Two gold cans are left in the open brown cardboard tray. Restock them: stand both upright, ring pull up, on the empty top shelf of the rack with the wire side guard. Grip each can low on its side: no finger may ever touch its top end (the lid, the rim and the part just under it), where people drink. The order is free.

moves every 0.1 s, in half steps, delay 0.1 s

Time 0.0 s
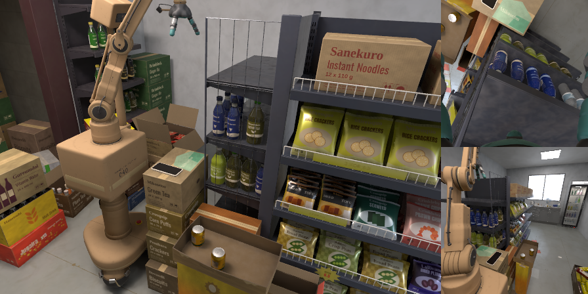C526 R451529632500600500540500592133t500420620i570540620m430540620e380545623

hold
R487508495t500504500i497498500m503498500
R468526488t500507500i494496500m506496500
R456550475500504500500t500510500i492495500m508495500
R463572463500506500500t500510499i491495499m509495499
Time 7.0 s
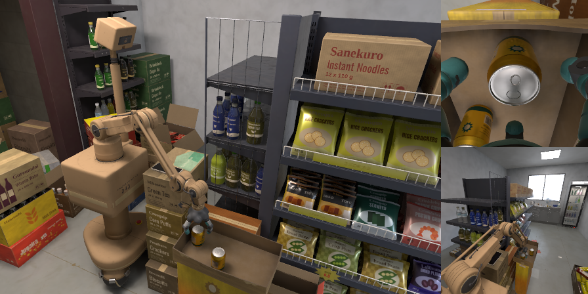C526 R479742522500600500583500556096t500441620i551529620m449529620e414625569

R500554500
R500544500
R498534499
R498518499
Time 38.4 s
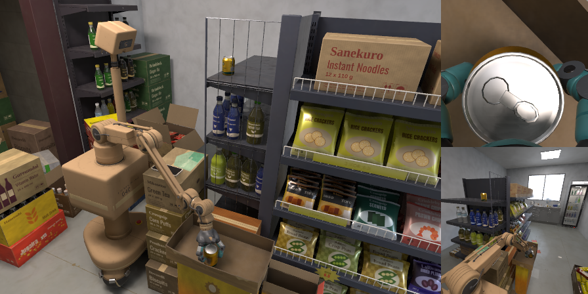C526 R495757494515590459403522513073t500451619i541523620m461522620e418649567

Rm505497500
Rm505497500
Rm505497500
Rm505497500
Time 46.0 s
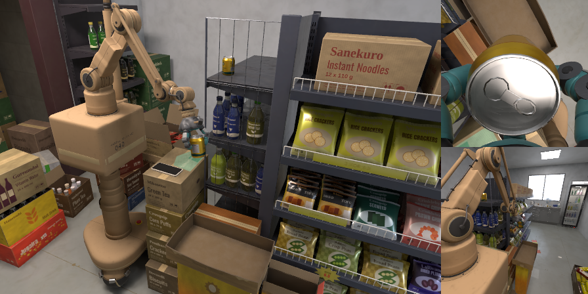C526 R473636543523591467403520488050t500454619i538522619m486508613e396517594

R466458598502482501500i483484491m500499500
R464460598502484501500i483484491m500499500
R467460596500484500500i483484491m500499500
R467460596500484500500i483484491m500499500
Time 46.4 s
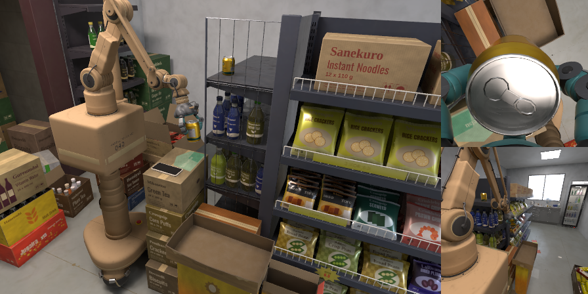C526 R466628564527592470405520476050t500454619i538522619m486508613e385507605

R467458596502482501500i483484491m500499500
R467456596502482501500i483484491m500499500
R471456596502484501500i483484491m500499500
R477454596500484500500i483484491m500499500
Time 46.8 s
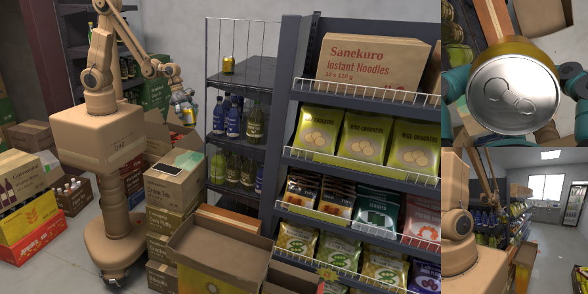C526 R459619585530592474409520464050t500454619i538522619m486508613e370500614

R486448597500482500500i483484491m500499499
R493444595502482501500i483484491m500498499
R498442593502482501500i483484491m500499500
R505440591502482501500i483483491m500499500
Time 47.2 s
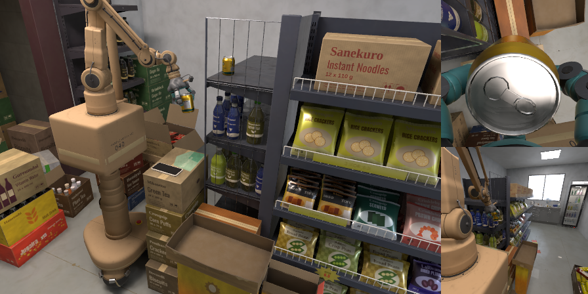C526 R455608606532592478414519453050t500454619i538522619m486508613e355497619

R514436588502482501500i483483491m500499500
R519434586502482501500i483483491m500498500
R525432584500482500500i483483491m500498500
R530428581501482498500i483483491m500498500
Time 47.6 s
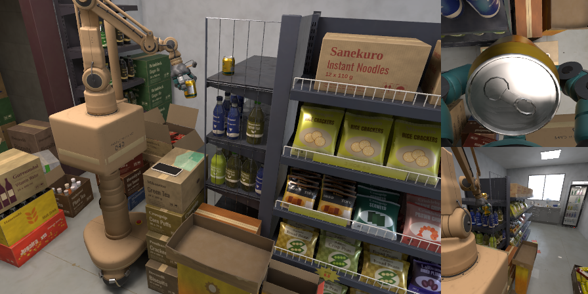C526 R457595625534593483421518442050t500454619i538522619m486508613e346496619

R535428579503482499500i483483491m500498499
R537428578502484501500i483483491m500498499
R539428578500482500500i483483491m500499499
R542430577500482500500i483483491m500499500
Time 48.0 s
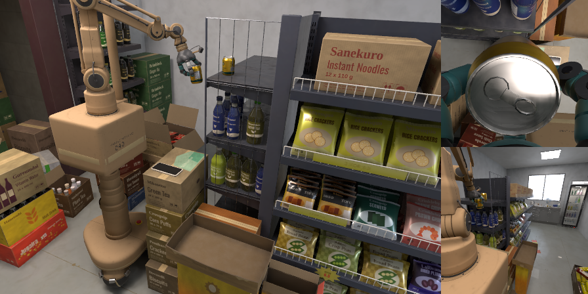C526 R463580642535593488429518433050t500454619i538522619m486508613e346496620

R549434576502482501500i483483491m500499500
R558438573503480499500i483483491m500499500
R572448565501480498500i483483491m500498500
R582458554500480500500i483483491m500498500
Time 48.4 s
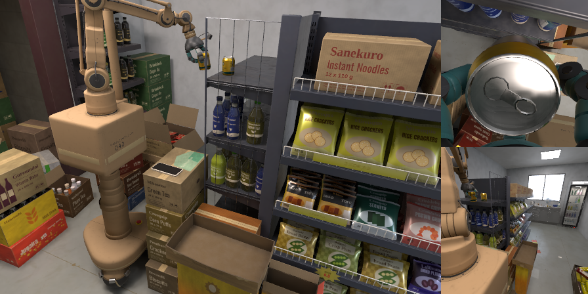C526 R474566658536593493439518423050t500454619i538522619m486508613e354497623

R594476539500480500500i483483491m500498500
R603492521503482499500i484483491m500498499
R602504508503486499500i484483491m500498499
R594510500501488498500i484483491m500498499
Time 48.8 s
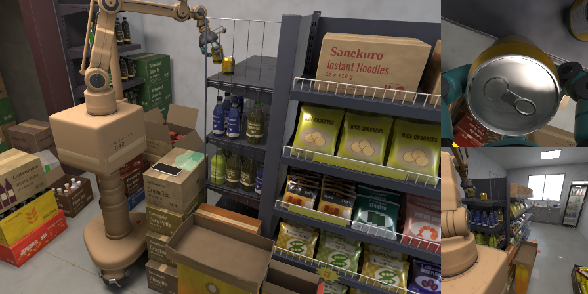C526 R493560667536593498450518415050t500454619i538522619m486508614e372501630

R580516496501490498500i484483491m500499500
R569518491501492498500i484483491m499499500
R554518486i484483491m499499500
R541516487i484483491m500498500
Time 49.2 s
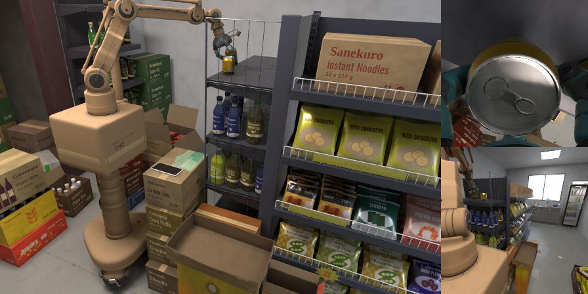C526 R511564667536593501457518412050t500454619i538522619m486508614e388508633

R522508491i484483491m500498500
R508502496i484483491m500498500
Ri484483491m500498499
Ri484483491m500498499
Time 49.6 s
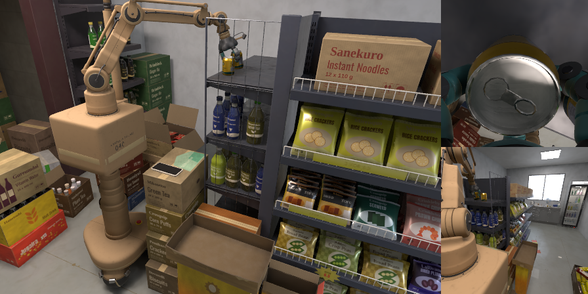C526 R518567665537593501457518412050t500454619i538522619m486508614e393512634

R498496499500500500500i484483491m500498499
R502500501499500508500i484483491m499498500
R506506500498500516500i484483491m499498500
R510510502497500520500i484483491m499498500
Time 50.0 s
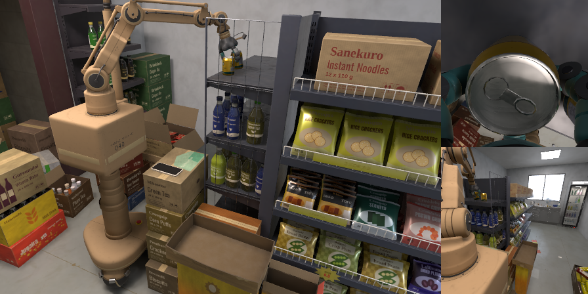C526 R518567665534594501457517411050t500454619i538522619m486508613e394513634

R510508502498500518500i484483491m500498500
R504504501498500510500i484483491m500498500
R498500499499500504500i484483491m500498500
Ri484483491m500498499
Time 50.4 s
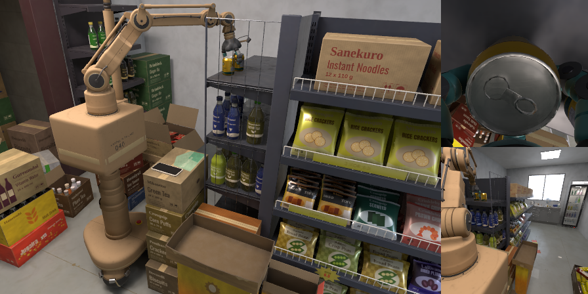C526 R520569666522597500455510411050t500454619i538522619m486508614e402519636

Ri484483491m500498499
R500502500t500513496i485485492m500498499
R500500500t500506499i494494498m500499500
R500498500t500499500i499500500
Ri501500500m499500500
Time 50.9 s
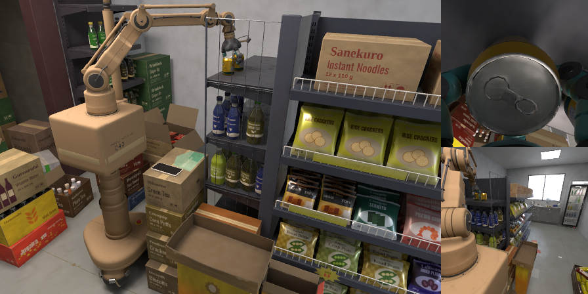C526 R519569666522598499455510411051t500454619i539522619m486508614e403519636

Rt500499500m499501500
Rm498501501
Rt500498500i501500500m497502501
Rt500494500i504503500m492505502
Rt500489500i509505500m483510504
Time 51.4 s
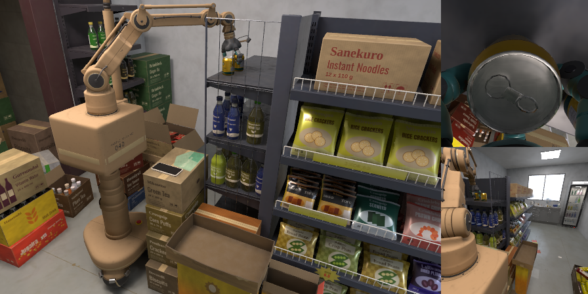C526 R519569666522598499455509411055t500452619i541524619m484509614e403519636

Rt500488501i511507500m477513505
Rt500488501i511506500m474515504
Rt500491500i509505500m476514502
Rt500495500i505503500m483510500
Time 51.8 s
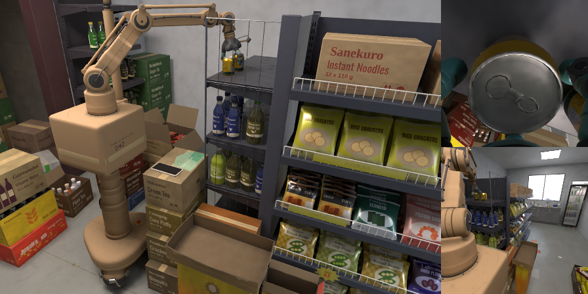C526 R520569666522598499455509411086t500439620i550529620m464521619e403519636

Rt500499500i501501500
Rt500501500
R498482499t500502500i498499500
R498456499t500503500m498501500
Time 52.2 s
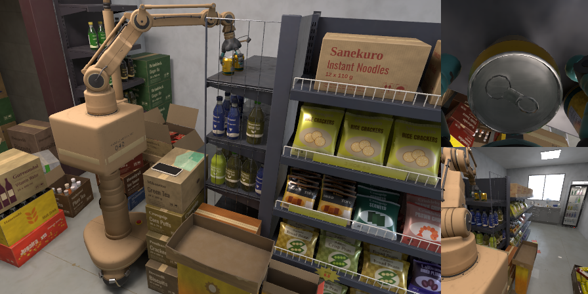C526 R520569666522598499455509411104t500435620i555532620m449530620e403519636

R498434499t500503500
R500418500
R485420507
R457436518
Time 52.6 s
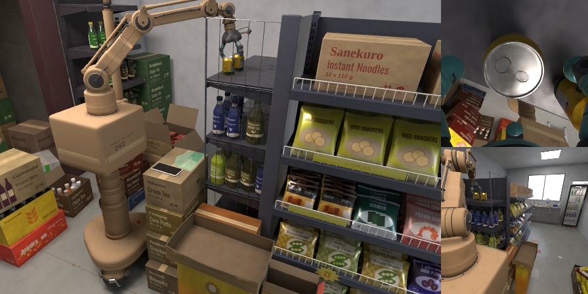C526 R519555666522598499455509411102t500438620i553531620m447531620e405521637

R430456528
R415474535
R412486538
R417492535
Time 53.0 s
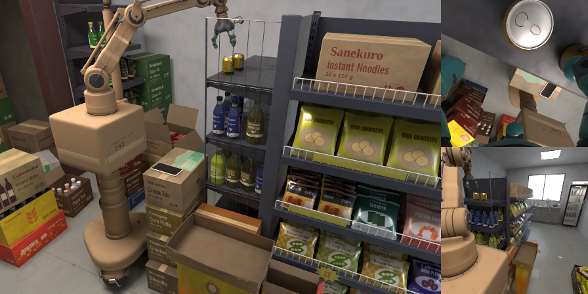C526 R506545671522597499455510411102t500438620i553531620m447531620e394513637

R424492532
R432492528
R442492524
R452494521
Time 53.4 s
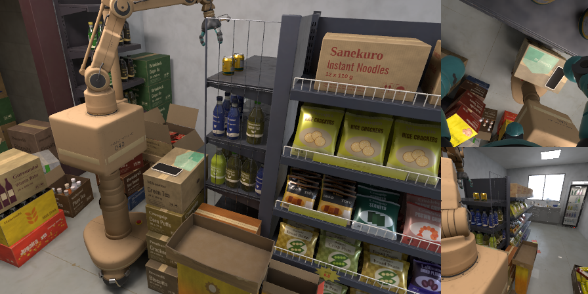C526 R490544678523597499455510411102t500438620i553531620m447531620e379504635

R469496514
R487498506
hold
hold
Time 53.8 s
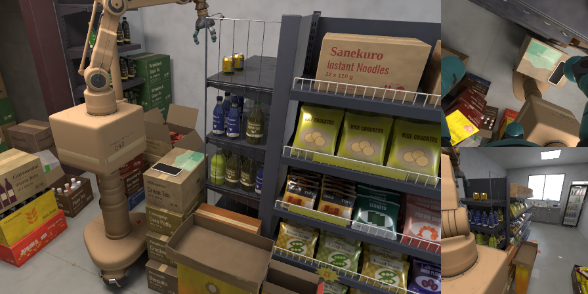C526 R483543681522597499455509411102t500438620i553531620m447531620e374502634

hold
hold
hold
hold
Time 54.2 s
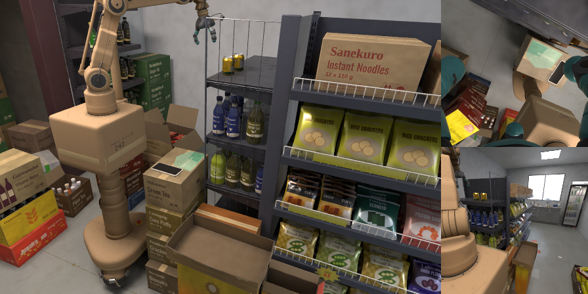C526 R483543681522598499455509411102t500438620i553531620m447531620e374502634

hold
hold
hold
hold
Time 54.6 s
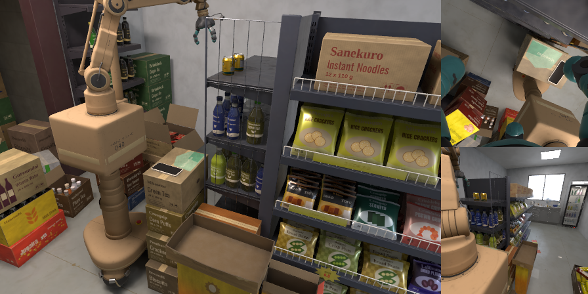C526 R483543681522598499455509411102t500438620i553531620m447531620e374502634

done
